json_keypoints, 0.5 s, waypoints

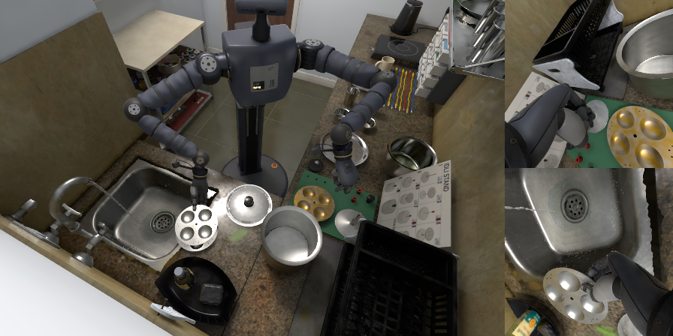R 469 -403 34, 93 -20 -29, -33 -16 -93, 0, tips 17 42 124, 21 54 125, 5 51 124, -13 47 121, -27 53 108. L 620 150 204, 0 0 -100, -100 -9 0, 0, tips 21 -44 80, 17 -47 124, 6 -44 75, -10 -40 66, -22 -39 60. Base. Camera 1012 -303 1028, -56 16 -81, 26 96 1
{"right": {"points": [356.5, -378.8, 69.5, 471.8, -401.5, 43.5, 465.3, -404.8, 24.9], "thumb": [17.2, 42.1, 123.6], "index": [21.5, 54.2, 124.9], "middle": [4.6, 50.9, 124.5], "ring": [-12.6, 47.5, 120.9], "little": [-27.3, 53.3, 108.3]}, "left": {"points": [620.0, 149.6, 324.2, 610.5, 149.2, 204.1, 630.4, 150.9, 204.2], "thumb": [21.4, -43.9, 80.3], "index": [17.4, -46.8, 124.2], "middle": [6.0, -43.5, 74.5], "ring": [-10.1, -40.0, 66.3], "little": [-22.5, -38.9, 59.8]}, "base": [0.0, 0.0, 0.000]}

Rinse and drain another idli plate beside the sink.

{"right": {"points": [361.3, -380.2, 77.7, 473.0, -401.7, 38.1, 464.3, -404.4, 20.3], "thumb": [18.3, 80.9, 99.6], "index": [18.8, 29.8, 111.5], "middle": [4.9, 41.0, 119.1], "ring": [-11.5, 43.1, 118.7], "little": [-27.3, 54.1, 108.9]}, "left": {"points": [620.2, 151.2, 323.2, 610.9, 149.7, 203.2, 630.8, 151.4, 203.2], "thumb": [21.3, -44.0, 80.4], "index": [16.4, -48.4, 125.0], "middle": [5.8, -44.0, 74.0], "ring": [-10.1, -40.0, 66.2], "little": [-22.1, -38.9, 60.2]}, "base": [-0.1, 0.0, 0.000]}
